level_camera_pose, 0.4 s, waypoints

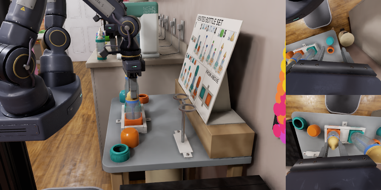R -46 292 786, -1 100 0, -21 0 98, 32. L -124 200 1091, 0 100 -1, 33 1 94, 55. Base. Camera 432, -1 36 93, 100 3 0
R488573447499600500479500598032 L469550523500600499533501594055 B500500500

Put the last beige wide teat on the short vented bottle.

R488573447500600500479500598055
